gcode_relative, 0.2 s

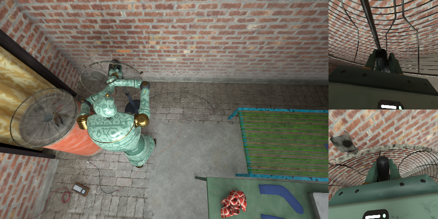R 596 10 1277, 97 -11 -20, -17 -94 -30, 30. L 594 33 1238, 85 -38 35, 1 69 73, 34. Base. Camera -341 -459 2359, 40 3 -91, -1 -100 -4

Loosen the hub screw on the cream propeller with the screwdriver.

T1 G91 G1 X-0.4 Y0.3 Z-0.1 A-2.4 B-0.1 C0.7 S25.1
T2 G91 G1 X0.0 Y0.0 Z0.0 A0.0 B0.0 C0.0 S24.5
